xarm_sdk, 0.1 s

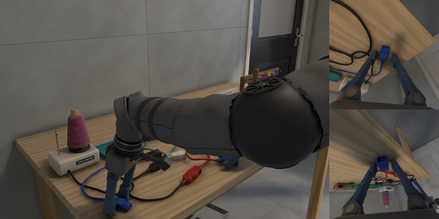R 458 -7 780, 48 28 -83, -48 88 1, 47. L 656 309 778, 26 0 -97, -2 100 0, 45. Camera 291 784 1218, 41 -85 -32, -90 -43 -2
right.set_servo_cartesian([457.6, -7.0, 780.2, 179.1, 33.8, -151.7])
right.set_gripper_position(319)
left.set_servo_cartesian([656.4, 308.5, 778.1, -179.9, 15.1, -178.7])
left.set_gripper_position(307)

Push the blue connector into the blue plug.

right.set_servo_cartesian([457.6, -7.0, 780.2, 179.0, 33.9, -151.7])
right.set_gripper_position(45)
left.set_servo_cartesian([656.4, 308.4, 778.1, -179.9, 15.1, -178.9])
left.set_gripper_position(33)
